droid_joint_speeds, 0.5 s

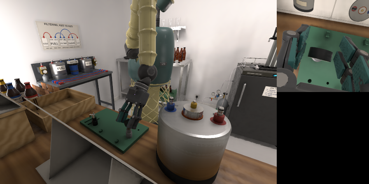R joints 139 3 -9 119 81 24 147, 698 -432 902, 30 -51 -81, -87 -50 -1, 54. Torso joints 607. Camera 1137 -520 1219, -88 28 -38, 31 95 -1

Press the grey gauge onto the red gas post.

[-0.01, 0.00, 0.00, 0.00, -0.01, 0.00, 0.01, 0.75, 0.000]
